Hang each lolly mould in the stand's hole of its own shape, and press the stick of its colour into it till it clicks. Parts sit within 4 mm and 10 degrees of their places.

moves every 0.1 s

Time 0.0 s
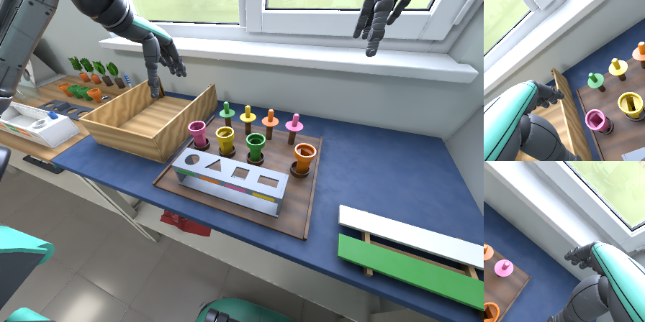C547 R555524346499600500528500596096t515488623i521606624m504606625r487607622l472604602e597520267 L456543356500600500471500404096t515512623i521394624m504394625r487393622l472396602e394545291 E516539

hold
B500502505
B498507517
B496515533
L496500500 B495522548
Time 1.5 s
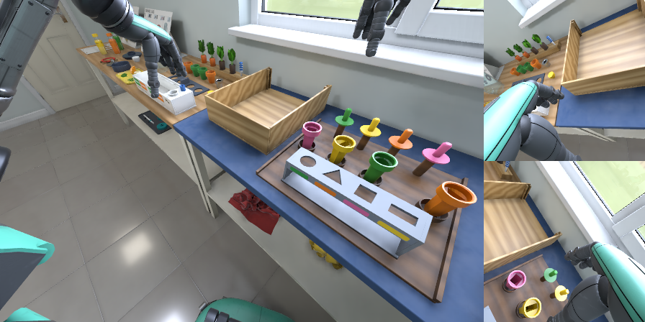C547 R555524346500600500528500596096t515488623i521606624m504606625r487607622l472604602e597520267 L456543356500600500471500404096t515512623i521394624m504394625r487393622l472396602e394545291 E516539

hold
hold
hold
hold
hold
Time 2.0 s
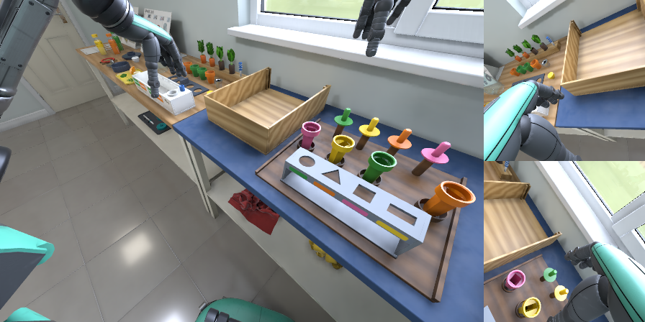C547 R555524346500600500528500596096t515488623i521606624m504606625r487607622l472604602e597520267 L456543356500600500471500404096t515512623i521394624m504394625r487393622l472396602e394545291 E516539

hold
E498499
E482494
E453484
E418472
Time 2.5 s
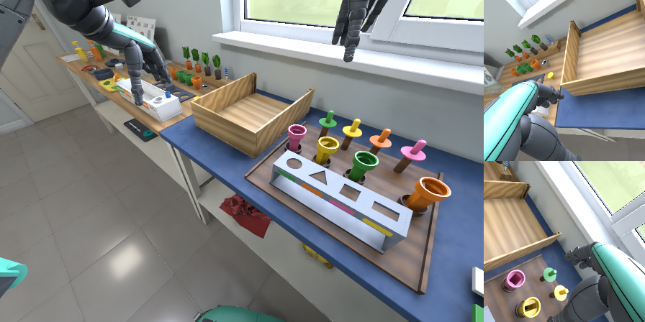C545 R542525350500600500518500598096t515488623i521606624m504606625r487607622l472604602e592520276 L443544350500600500481500402096t515512623i521394624m504394625r487393622l472396602e388546279 E510537

E391462
E379458
E386460
E410469
E445481
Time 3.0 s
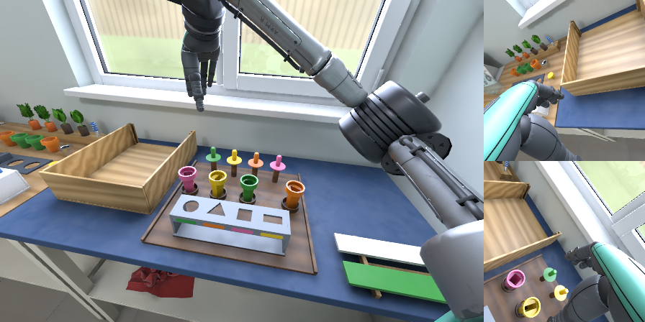C533 R470529352500600499462500593096t515488623i521606624m504606625r487607622l472604602e552525316 L386548299500600500537500407096t515512623i521394624m504394625r487393622l472396602e378550210 E478525

hold
hold
hold
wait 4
Rr500498500
Ri501500500m501500500r500475500l501490505
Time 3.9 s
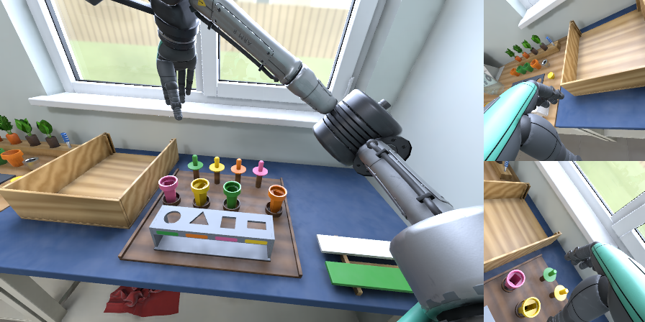C532 R463530350500600499457500590096t515488623i521606624m504606625r487606622l472604602e547525319 L382549293500600500542500409096t515512623i521394624m504394625r487393622l472396602e379551203 E475524

Ri502500500m502500500r501445484l504460505
Ri502500500r502441459l507438483
Rr502462446l506448457
Rr502487462l503475456
Rl500497473
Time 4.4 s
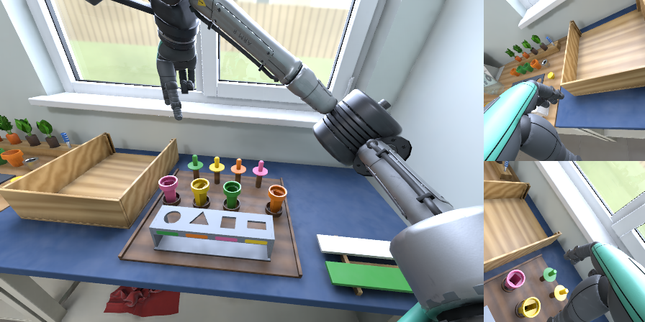C532 R463530350500600499457500590096t515488623i523606624m506606625r490540569l479538566e547525319 L382549293500600500542500409096t515512623i521394624m504394625r487393622l472396602e379551203 E475524

Rr500500496l500500493
R501501500t500503501i501494501m500497500r500500498l500501496
R502508501500501500500t500505501m500495500
R505517504
R509531507500502500500t500503501m501500500
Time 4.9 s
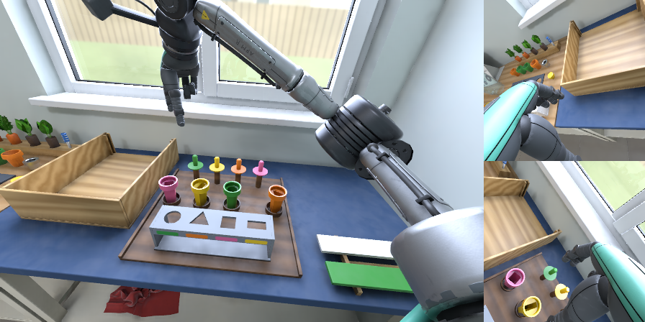C532 R465535351500600500458500591093t515493624i524600625m506602625r490540566l478539560e549527319 L382549293500600500542500409096t515512623i521394624m504394625r487393622l472396602e379551203 E475524

R513543509500503500500t500506501i500497500m500498500r500500499l501500499
R514549510500503500500t500501500i499500500r500501500l501500500
R513550509500503500500i500501500m500497500r500500501
R511551508500503500500i500502500r500500501
R509552506500503500500
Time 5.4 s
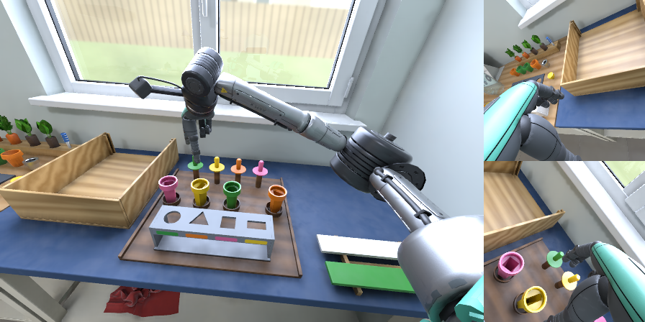C532 R471561356500600500464500593091t515494624i524600625m506600625r490540566l479539560e560540320 L382549293500600500542500409096t515512623i521394624m504394625r487393622l472396602e379551203 E475524

R507551504500503500500
R504547503500503500500
R502536502
R501522500501501500500
R501510499501501500500
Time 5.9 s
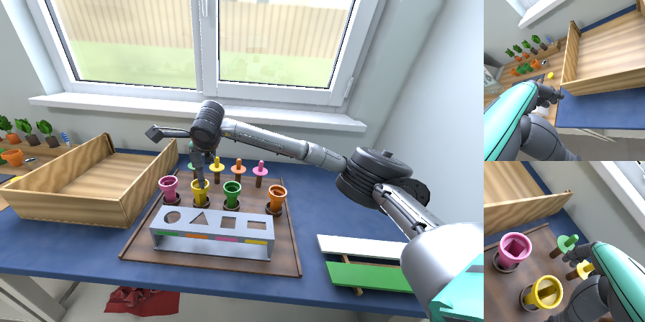C532 R473580357500600500467500594091t515494624i524600625m506600625r490540566l479539560e564549318 L382549293500600500542500409096t515512623i521394624m504394625r487393622l472396602e379551203 E475524

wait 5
R499499500
hold
R500499500
hold
hold
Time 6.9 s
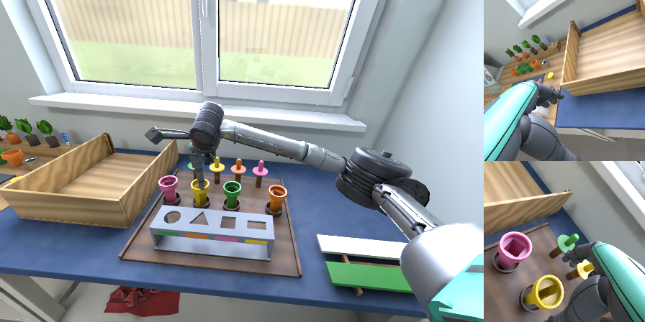C532 R473581357500600500467499595091t515494624i524600625m506600625r490540566l479539560e564549319 L382549293500600500542500409096t515512623i521394624m504394625r487393622l472396602e379551203 E475524

R500506501t500504500i500497500m500497500
R500513501t500510500i500491500m500491500
R500518501t500512500i500488500m500488500
R500518501t500512500i500489500m500488500
R500514500t500512500i500488500m500488500
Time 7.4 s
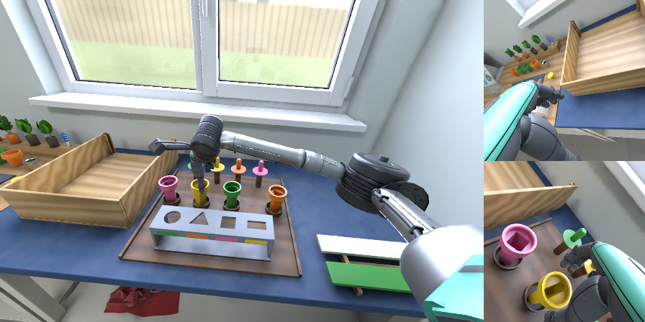C532 R472588358500600500468500595064t515507624i524586625m506586625r490540566l479539560e565551318 L382549293500600500542500409096t515512623i521394624m504394625r487393622l472396602e379551203 E475524

R500509500t500512500i500488500m500488500
Rt500511500i500488500m500488500
R500501500t500501500i500499500m500499500r500500499
Rt500506499i499499499m500500499r500500498l500500498
Rt501512498i499497499m500498498r500500497
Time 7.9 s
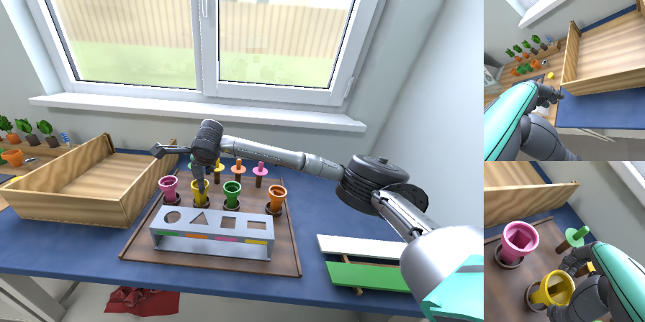C532 R472590358500600500468499595050t515515624i524579625m506579625r490540565l479539559e565552318 L382549293500600500542500409096t515512623i521394624m504394625r487393622l472396602e379551203 E475524

Rt501513498i499495499m500495498r500500497l501500497
Rt501514498i500491499m500491498r500500497
R500499499500501500500m500491499r500500497l501500497
R500495499500504500500r500500497
R500488500500509500500m500493499r500500497l500500498
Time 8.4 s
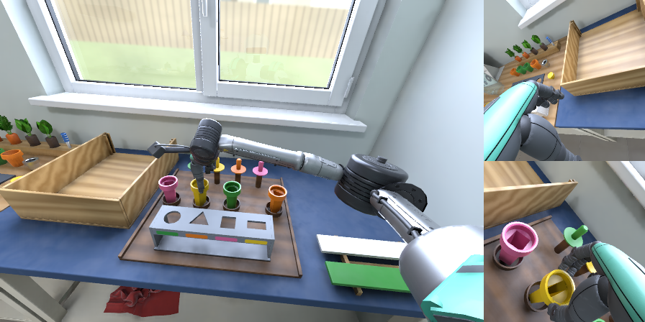C532 R472588358500600500471500596047t515516624i524578625m506578625r490540561l479539555e564552318 L382549293500600500542500409096t515512623i521394624m504394625r487393622l472396602e379551203 E475524

R500477500500513500500r500500497l500500498
R501467499500516500500
R503460497500518500500r500501498l500501498
R506459495500518500500
R512462490500518500500e492479502
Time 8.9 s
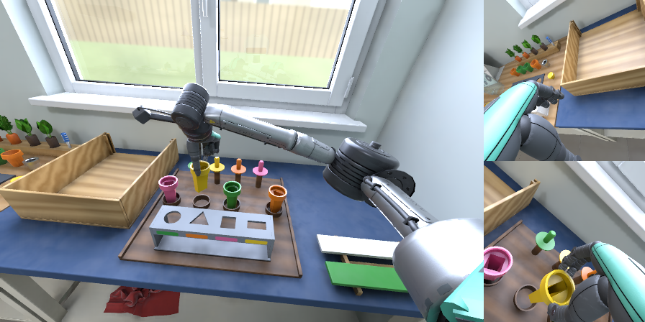C532 R474570356499600500502500600047t515516624i524578625m506578625r491541558l479540552e557545320 L382549293500600500542500409096t515512623i521394624m504394625r487393622l472396602e379551203 E475524

R519467484500518500500r499501499l500501499e500474501
R526476478500518499500e510474499
R531486474499518499500e516476497
R533494473499518500500r500501499l500501499e520477495
R534499472499517500500e524471492
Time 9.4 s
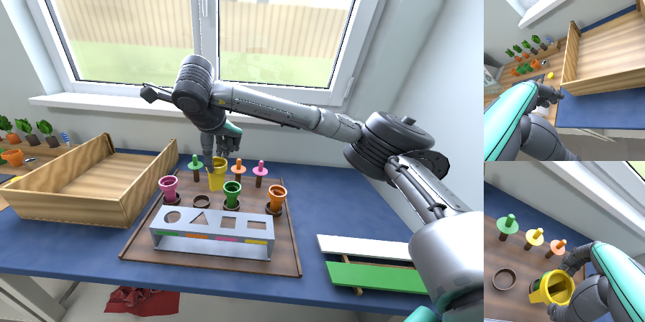C532 R489561344499600501535500594047t515516624i524578625m506578625r490542556l478542551e563532319 L382549293500600500542500409096t515512623i521394624m504394625r487393622l472396602e379551203 E475524

R534501471499517499500e523466490
R534501471499518499500e521466487
R534501472499518500500e522469485
R533499472499518500500e520468483
R532502473498518499500e515476485
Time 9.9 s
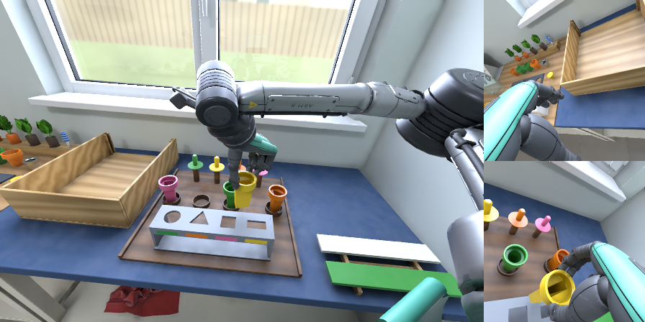C532 R507561329500600501563499578047t515516624i524578625m506578625r490542556l478542551e575515312 L382549292500600500542500409096t515512623i521394624m504394625r487393622l472396602e379551203 E475524

R528501477499518499500e514479486
R520505483499515500500e508484489
R511506490499511500500e502488493
R505504495498507500500e499494497
Re499498499
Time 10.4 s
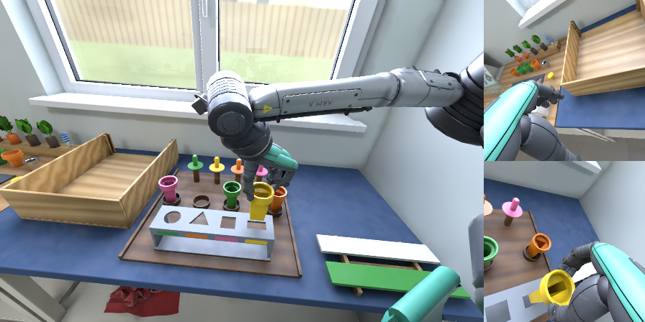C532 R514563323500600500578500563047t515516624i524578625m506578625r490542556l478542551e579508307 L382549293500600500542500409096t515512623i521394624m504394625r487393622l472396602e379551203 E475524

hold
hold
R500508499500500498500e495496500
R500517498500501498500e492492499
R499523498e491492499
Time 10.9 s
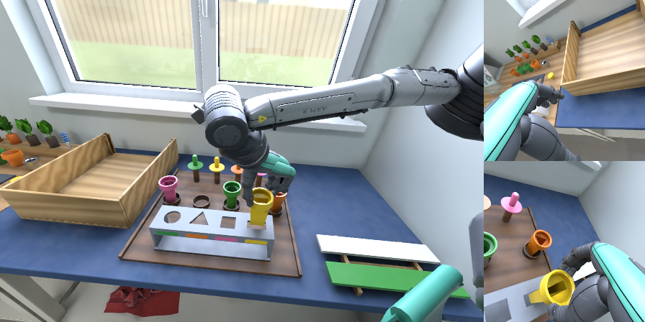C532 R514568322502600500579499562047t515516624i524578625m506578625r490542556l478542551e577506307 L382549293500600500542500409096t515512623i521394624m504394625r487393622l472396602e379551203 E475524

R499525499e492495500
R500526500e493499502
R501526500500500500500
R501525500
R500524499
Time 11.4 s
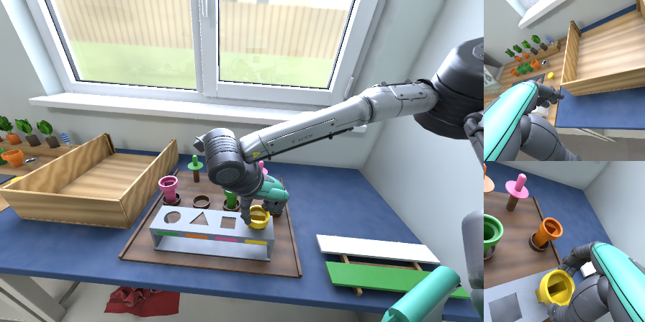C532 R514582322502600500579499562047t515516624i524578625m506578625r490542556l478542551e574507308 L382549293500600500542500409096t515512623i521394624m504394625r487393622l472396602e379551203 E475524

R500518500
R500513500
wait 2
R500500499
hold
Rt501510499i499494500m500495499r500501500
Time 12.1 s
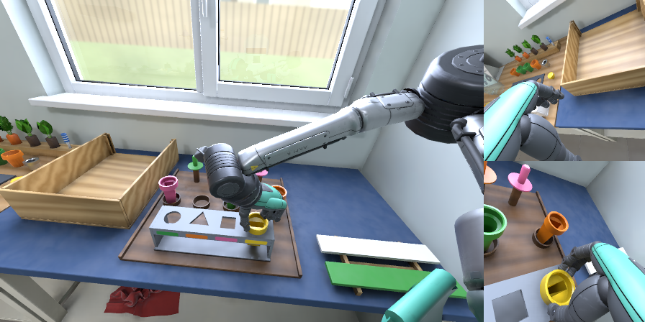C532 R514587322502600500579499562047t516516624i524578625m507578625r490542556l478542551e572509310 L382549293500600500542500409096t515512623i521394624m504394625r487393622l472396602e379551203 E475524

R500499500t500503500i500498500m500498500
Rt500499500i500501500m500501500r500499500
Rt500499500r500499500
Rt500499500i500502500m500502500
R501499500t500498500i500502500m500502500
R501498500t500495500i500506500m500506500r500500501l500499501
R500493500t500489500i500511500m500511500r500499504
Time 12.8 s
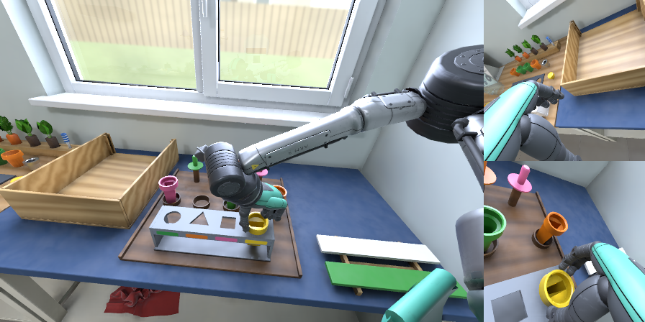C532 R514586322502600500579499562058t515511624i524583625m507583625r490542557l478541551e572509310 L382549293500600500542500409096t515512623i521394624m504394625r487393622l472396602e379551203 E475524

R499486501t500485500i500515500m500515500l501498505
R496477507500498500500t500485500i499511500m500514500r500499507l500499504
R492473516500495500500i499509500l501499506
R487483529500492500500t500496500r500500504
R482498539500491500500i500502500r500500502l501499503e488499503
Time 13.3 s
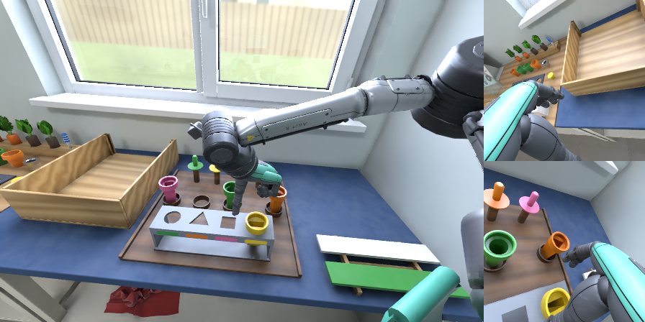C532 R511576329502600500574499567091t515494624i524600625m507599625r490540564l479539558e573507309 L382549293500600500542500409096t515512623i521394624m504394625r487393622l472396602e379551203 E475524

R479506543501490501500r500500502
R478508544501490501500l500500501
R479508542501490501500
R481507539501490501500
R486505529501491501500
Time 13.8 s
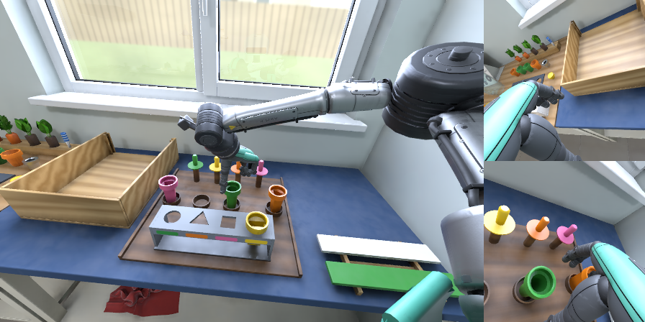C532 R499580353501600500560499580090t515494624i524599625m507599625r490540566l479539559e565509312 L382549292500600500542500409096t515512623i521394624m504394625r487393622l472396602e379551203 E475524

R491504519501493501500
R495502509
hold
hold
R500500499500500500500
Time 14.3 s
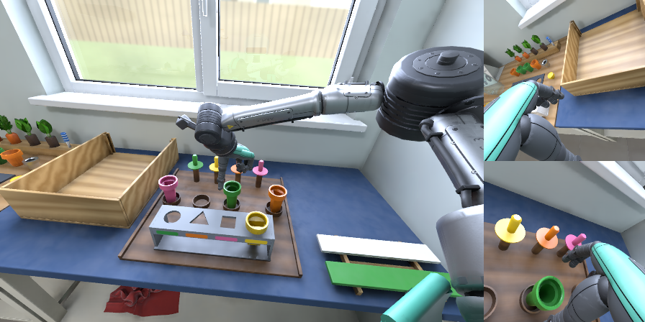C532 R497580356500600501556499583090t515494624i524599625m507599625r490540566l479539559e563510313 L382549292500600500542500409096t515512623i521394624m504394625r487393622l472396602e379551203 E475524

R501501500t500502500i500498500m500498500
R501506500t500508500i500492500m500492500
R501512499t500511500i500488500m500488500
R501517499t500511500i500489500m500488500
R501518500t500510500i500489500m500488500
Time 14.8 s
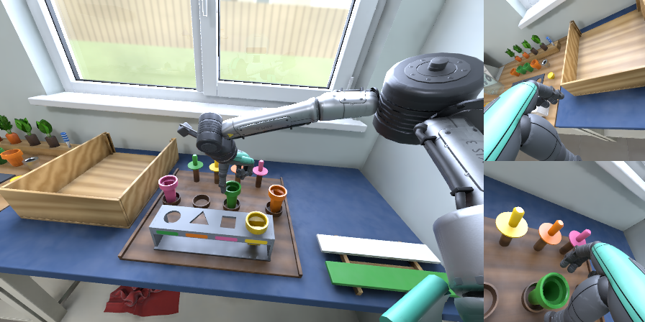C532 R498586356500600500556499583066t515506625i524586626m507586625r490540566l479539559e563512314 L382549292500600500542500409096t515512623i521394624m504394625r487393622l472396602e379551203 E475524

R500514500t500510500i500489500m500488500e496503502
R500509500t500510500i500489500m500488500e497501501
R500504500t500510500i500495500m500495500e498499500
Rt500499500i500499500m500499500
Rt500504499i500498499m500497499r500500499
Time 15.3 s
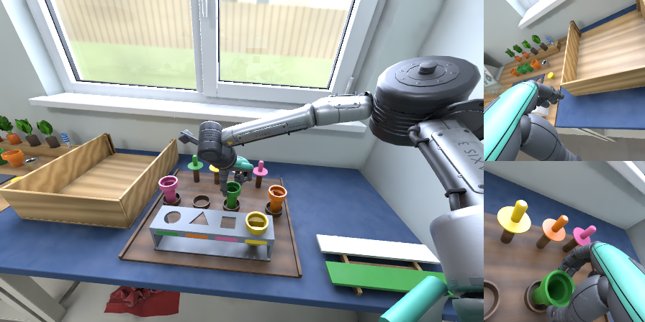C532 R498590357500600501556499583051t515512625i524578626m507577626r490540566l479539559e562513314 L382549293500600500542500409096t515512623i521394624m504394625r487393622l472396602e379551203 E475524

Rt500509499i499494499m500494498r500500497l500500497
Rt501514498i499493499m500493498
Rr500500497l501500497
R500498499500499500500t501516498i500492499m499492498r500500497l501501498
R500491499500497500500t501515498l501501498
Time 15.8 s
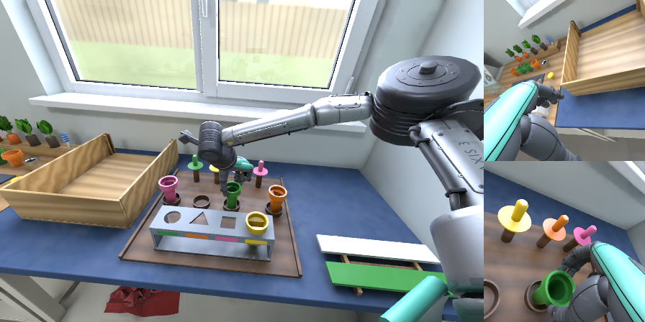C532 R498589356500600500555499583047t515514624i524576625m506576625r490540562l479540555e562513314 L382549293500600500542500409096t515512623i521394624m504394625r487393622l472396602e379551203 E475524

R500480500500494500500r500500497l500500498
R499465499500491500500r500500497l500500498
R497452497500490500500
R489449490500489500500r499501497l500501498
R480453483500489500500
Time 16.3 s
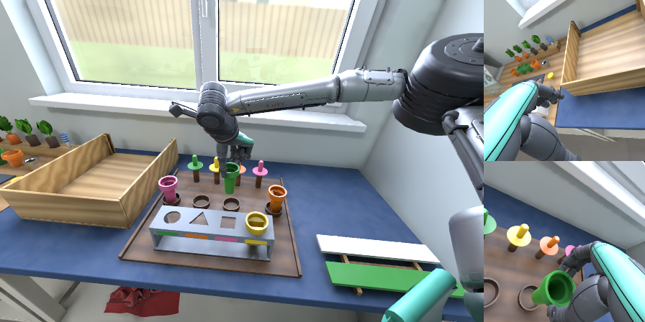C532 R496571355500600501542499591047t515514624i524576625m506576625r490540558l479540553e567507310 L382549293500600500542500409096t515512623i521394624m504394625r487393622l472396602e379551203 E475524

R469468475500489500500
R461482468499489500500r500501499l500501499e478486496
R457493464499488500500e471488497
R456498464500488500500
R457500465500489500500t500515498i499492499r500502499
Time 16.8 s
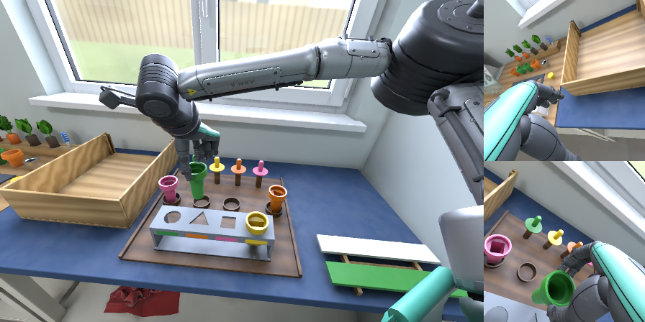C532 R476561338500600500522500598047t515514624i524576625m506576625r490542557l478542551e555500308 L382549293500600500542500409096t515512623i521394624m504394625r487393622l472396602e379551203 E475524

R460501467500489500500
R470503474500490501500
R482505484500493501500
R492504493499496501500
hold
